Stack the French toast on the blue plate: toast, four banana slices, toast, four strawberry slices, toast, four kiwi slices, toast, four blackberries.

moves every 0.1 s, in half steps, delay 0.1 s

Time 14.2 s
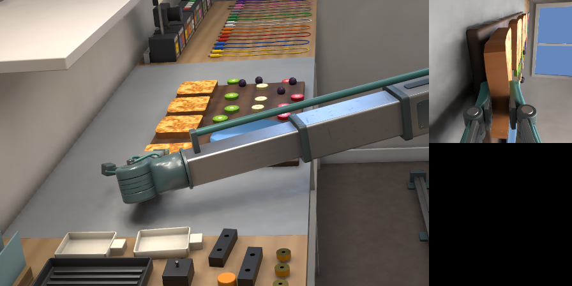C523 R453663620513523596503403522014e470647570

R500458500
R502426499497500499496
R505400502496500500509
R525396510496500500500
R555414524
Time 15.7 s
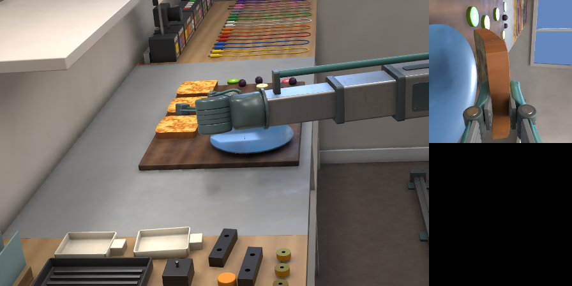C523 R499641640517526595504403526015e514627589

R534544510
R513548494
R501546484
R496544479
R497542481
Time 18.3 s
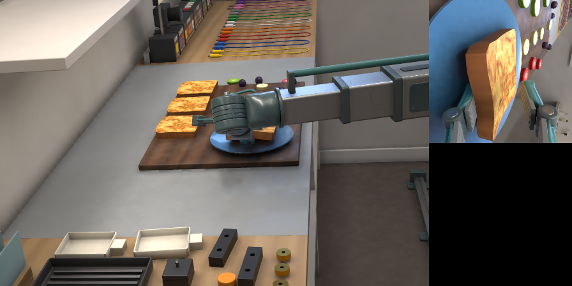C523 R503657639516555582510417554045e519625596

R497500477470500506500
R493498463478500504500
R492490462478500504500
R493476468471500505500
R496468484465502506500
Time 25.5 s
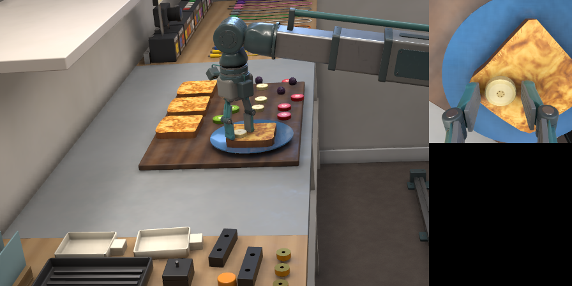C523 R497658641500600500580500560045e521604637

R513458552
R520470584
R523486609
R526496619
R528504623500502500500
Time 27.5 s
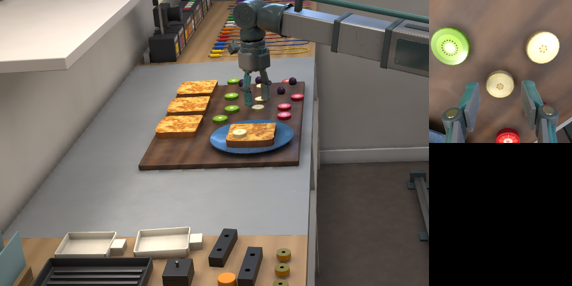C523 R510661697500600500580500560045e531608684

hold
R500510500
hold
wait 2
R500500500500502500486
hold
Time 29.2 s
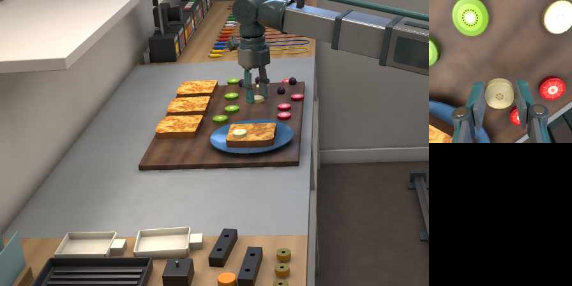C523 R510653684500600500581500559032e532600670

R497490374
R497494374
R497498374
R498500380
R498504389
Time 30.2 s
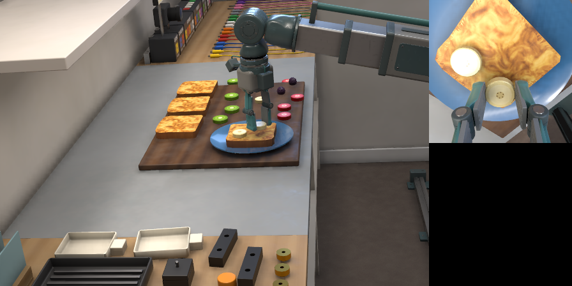C523 R509655639500600501581500559032e533604634

R500514500
hold
hold
hold
R500500500500500500513
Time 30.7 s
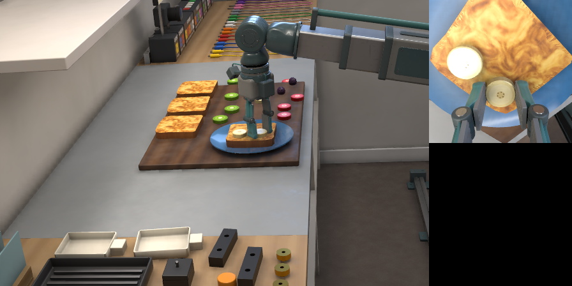C523 R509658639500600500581500559032e533606634

hold
hold
hold
R501496502
R500478509
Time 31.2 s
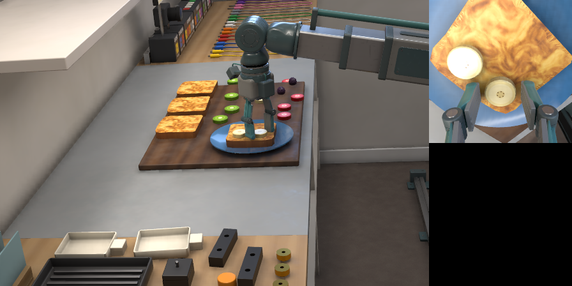C523 R509658639500600500581500559045e533605634

R501458524
R503458559
R505472594
R506490620
R507498631
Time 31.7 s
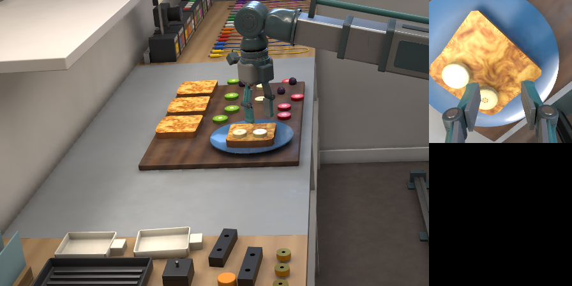C523 R510651653500600500581500559045e533600646

R506502633
R506506633
R508510632
R508514632
R507518631
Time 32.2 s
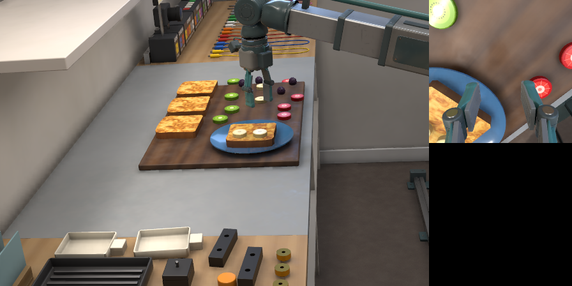C523 R511653682500600500581500559045e533601671

R506518629
R506518620
R507516608
R505514591
R504512574
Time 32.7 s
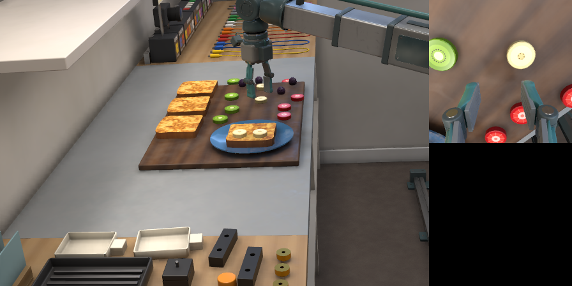C523 R513657709500600500581500559045e533604693

R504508547
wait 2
R500500500
hold
R500502500
R500514500
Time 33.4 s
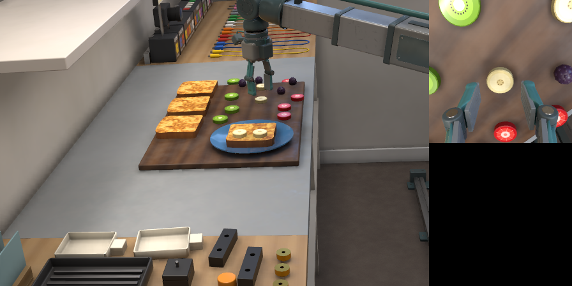C523 R513658713500600500581500559045e533605698

R500528500
R499536498
R499534498
R500522500
hold
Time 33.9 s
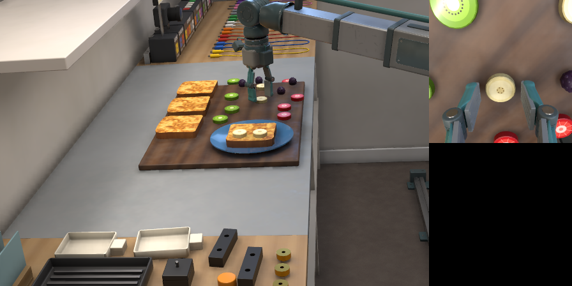C523 R513663713500600500581500559045e533610698

hold
hold
R500500500500500500487
hold
hold
hold
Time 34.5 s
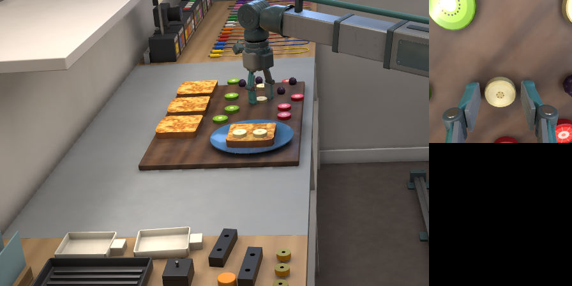C523 R513664713500600500581500559038e533610698

hold
hold
R500500500500500500497
hold
R499496498
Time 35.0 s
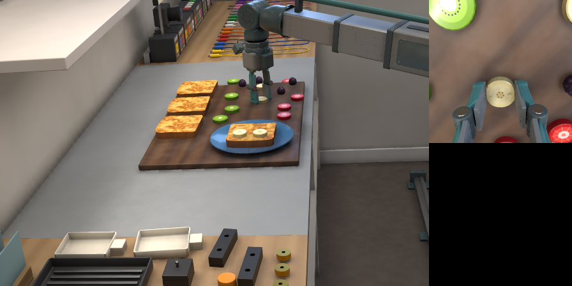C523 R513664713500600500581500559030e533610698

R500474496
R499452485
R498444452
R495450415
R496466386
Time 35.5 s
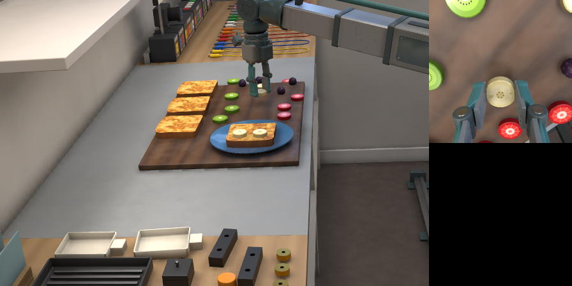C523 R513656706500600500581500559030e533603692

R497476374
R497484369
R495486370
R495488370
R495490370
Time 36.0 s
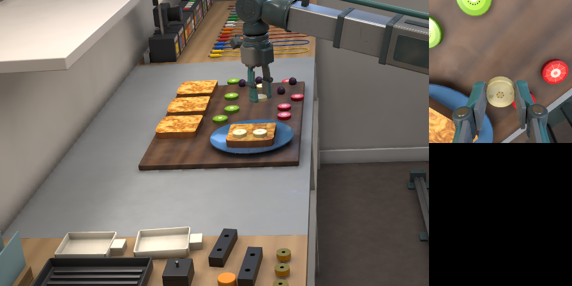C523 R512652678500600501581500559030e534600667

R497496374
R496500381
R496512399
R497524419
R499534449
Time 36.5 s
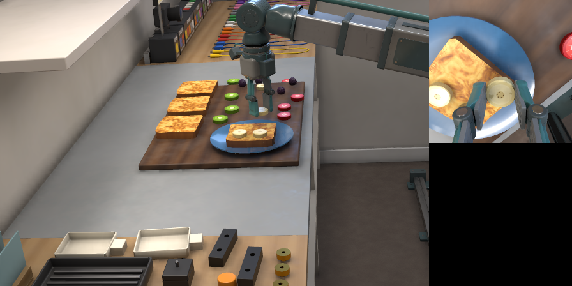C523 R511653653500600501581500559030e534601646

R499538476
R499528494
hold
hold
hold
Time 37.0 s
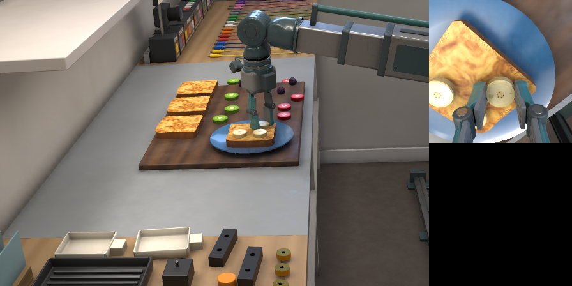C523 R511658651500600500581500559030e535605644

R500500500500498500515
hold
hold
hold
R501496502
R501476511
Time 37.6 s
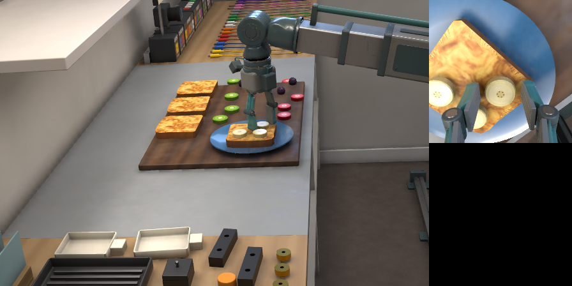C523 R511658651500600500580500560045e535605644

R502458526
R503458564
R505474600
R505492627
R505502636
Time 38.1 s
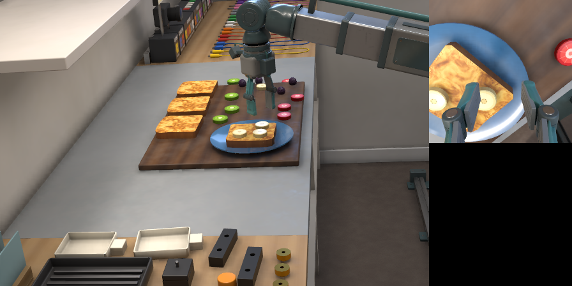C523 R512651666500600500580500560045e534600657

R506508638
R506510638
R508512637
R506512638
R506512638
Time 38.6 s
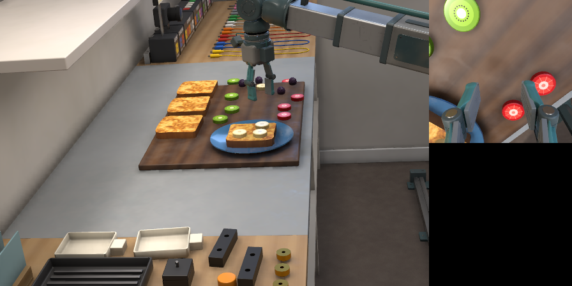C523 R513653696500600500580500560045e534601683

R506512638
R507512635
R506512633
R507512626
R505510616
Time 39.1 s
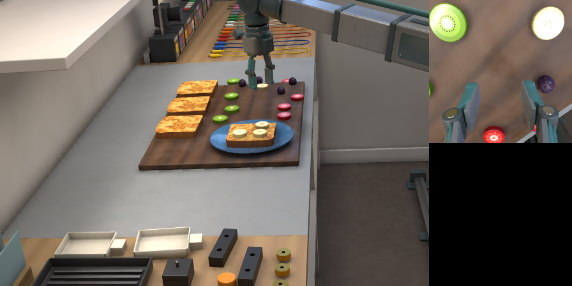C523 R514656725500600500580500560045e533603709

R505510598
R504508579
R503504550
hold
hold
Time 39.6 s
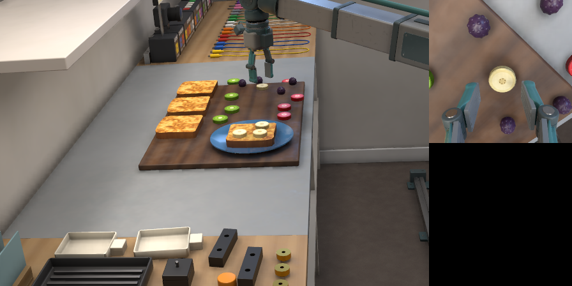C523 R515658740500600500580500560045e533604724

hold
R502516499
R501530497
R501538497
R500534500
R500522500
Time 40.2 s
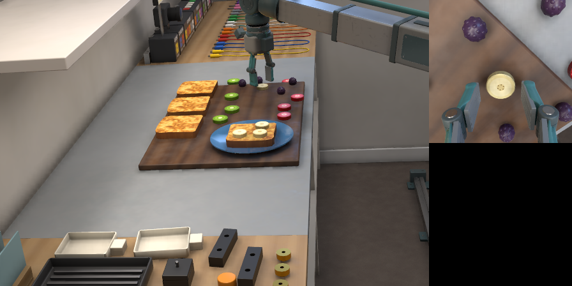C523 R515662740500600500580500560045e533609723

R500512500
hold
hold
hold
R500500500500500500486
hold
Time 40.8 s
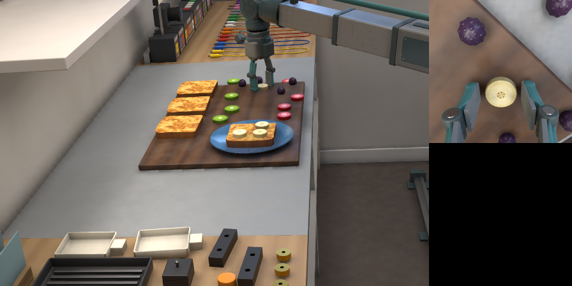C523 R515664740500600500580500560045e533610723

hold
hold
hold
R500498500500500500497
hold
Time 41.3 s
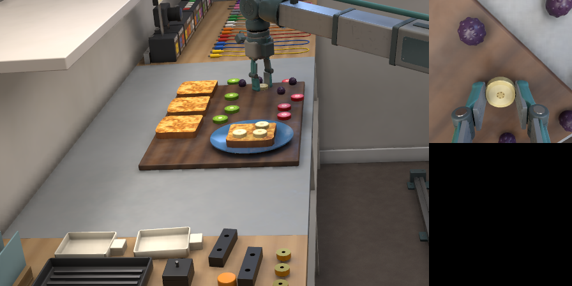C523 R515664740500600500580500560030e533610723

R500500500
R499486498
R498462492
R493444468
R487448430
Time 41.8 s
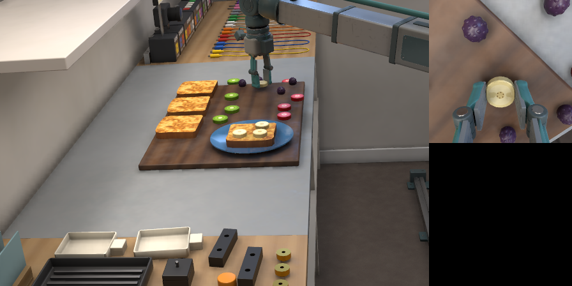C523 R515659739500600500580500560030e533606722

R481462395
R478478375
R476486367
R475490365
R475490365
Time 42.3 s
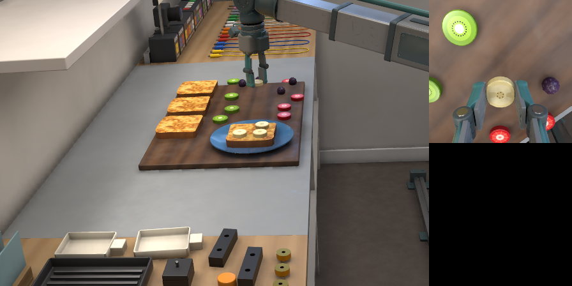C523 R510653710500600501580500560030e530601698

R476492367
R476492367
R476492367
R474492368
R474492368
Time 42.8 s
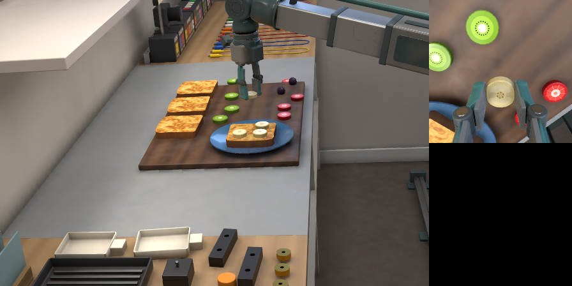C523 R504651681500600501580499560030e527600673

R475494369
R477498373
R478506386
R482516402
R487528430
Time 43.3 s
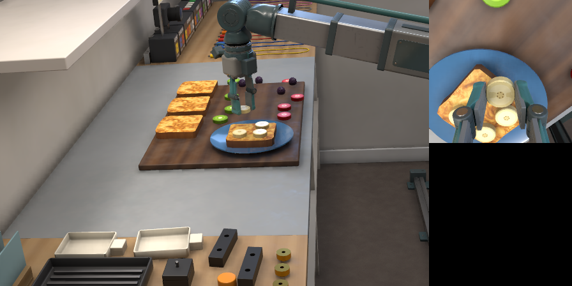C523 R500652658500600501580499560030e523600650

R493538459
R496536484498502501500
hold
hold
hold
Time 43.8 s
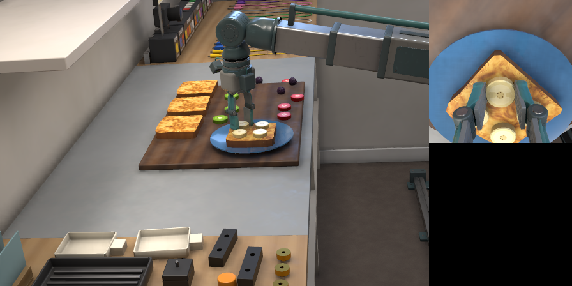C523 R499658653500600500581500559030e523605646

hold
R500500500500500500515
hold
hold
hold
hold
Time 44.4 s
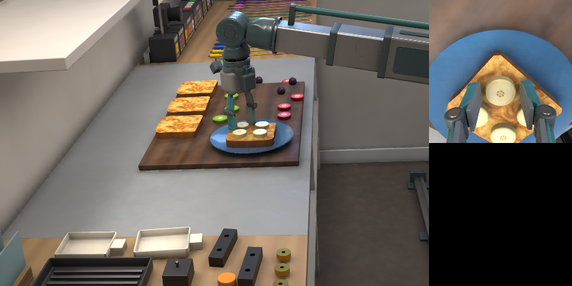C523 R499658653500600500581500559045e523605646

hold
R498492501500494500500
R497474504500482500500
R485464510500472500500
R468464521500464500500
R447476533499460498500
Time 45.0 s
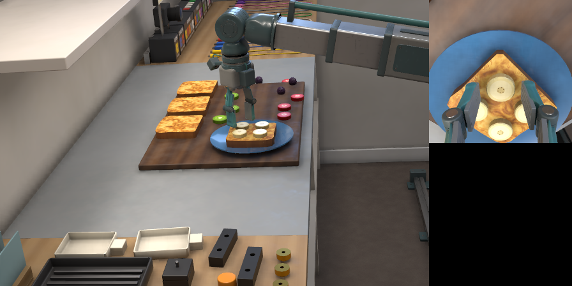C523 R498653654500600500574500567045e520601647

R431488546500458500500
R422498550500458500500
R421504553500460500500
R422508550500460500500
R424510549500458500500
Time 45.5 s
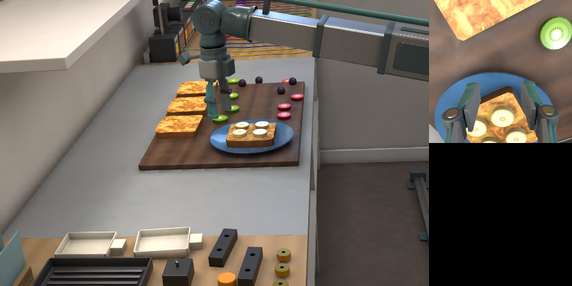C523 R481652665500600500547500588045e504599657

R426512548500458500500
R428512547500460500500
R433510545500462500500
R439510539501468502500
R454508530501476502500
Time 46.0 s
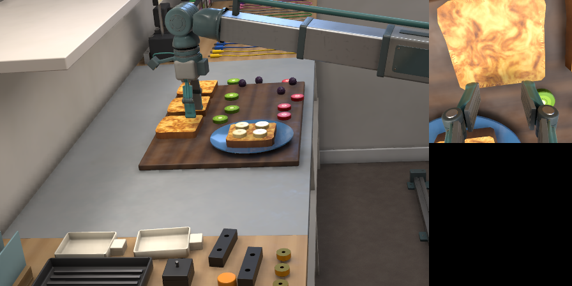C523 R467654674501600499522500598045e489601667

hold
R492502506500494500500
hold
R500500500
hold
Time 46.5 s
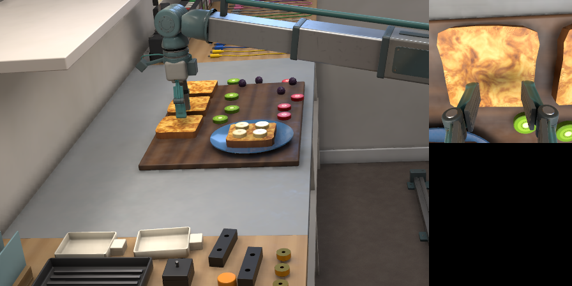C523 R462655677500600500513500599045e486602669

R495506498
R484520499
R480530501
R485534501
R491528491
R495516476
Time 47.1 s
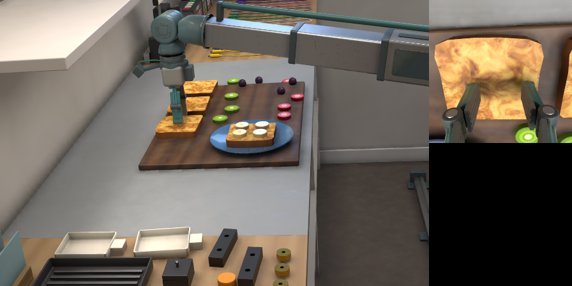C523 R460660676500600500513500599045e483606668

R492508453
R489504429
R486504406
R485502389
R485504385
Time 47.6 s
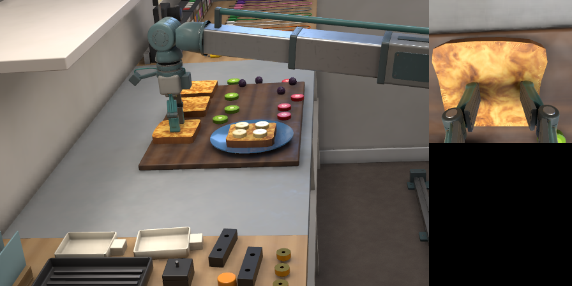C523 R458661664500600500513500599045e481607655

R486504386
R487504394
R488502405
R490502418
R491502428
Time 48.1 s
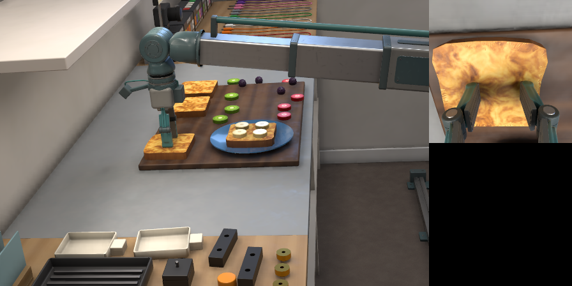C523 R455661640500600500513500599045e479607636

R493504441
R494504452
R496496464504500500500
R496482473513500498500
R496474478525500496500
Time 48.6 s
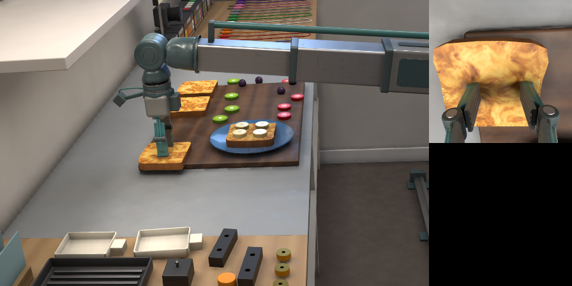C523 R453660631500600502513498599045e478606626

R497474477536500496500
R497480472542500495500
R496484469544500494500
R496486469546500493500
R495488467547500495500
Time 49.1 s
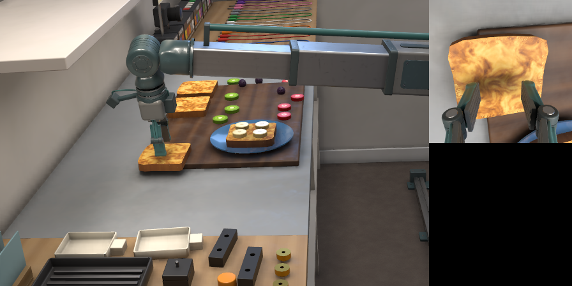C523 R453656625504596528513471595045e475605607

R496490466547500495500
R496494466547500495500
R495498467548500494500
R494500465547500492500
R496502464546500493500
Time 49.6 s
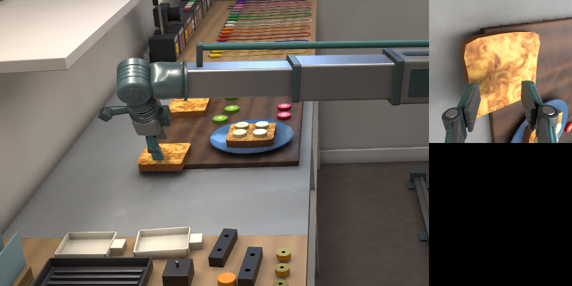C523 R452654618508580560511440579045e471612585

R496504464546500493500
R496508470547500495500
R497516477547500495500
R496524484547500495500
R498530487546500493500
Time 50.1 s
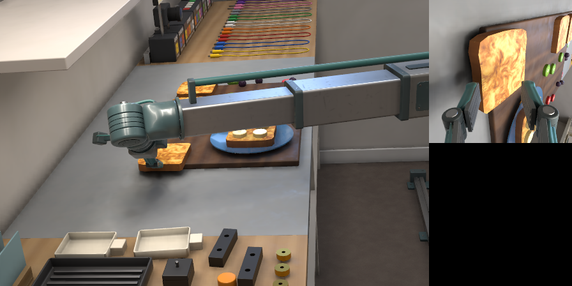C523 R451656612511554583507416554045e469627568

R498532487546500493500
R498532487546500493500
R498526492538500495500
R500516496
R499506498509500500500
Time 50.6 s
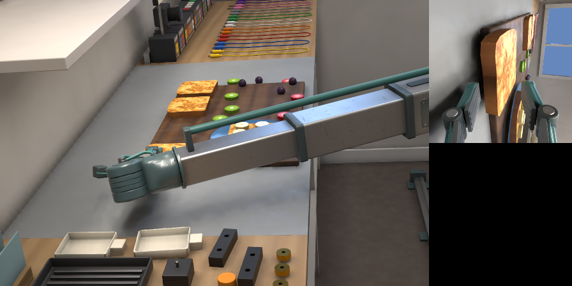C523 R450662609513525596503403524045e467647561

hold
hold
hold
hold
R502500517
R504502531
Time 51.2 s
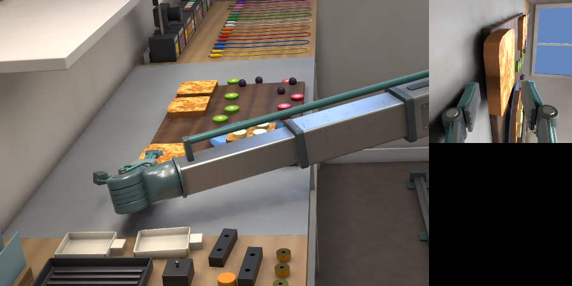C523 R450663609513523597503403522045e467647561

R506502544
R505502545
R505500540
R504500534
R504500521
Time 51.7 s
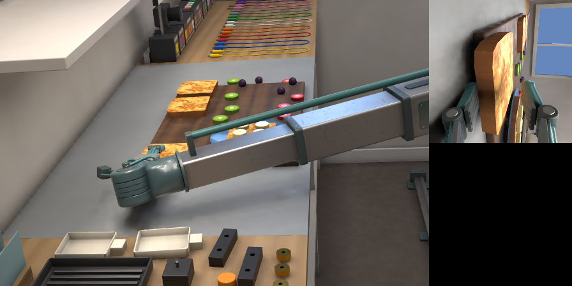C523 R451663618513523596503403523045e468647569

hold
hold
hold
R500500500500500500469
hold
hold
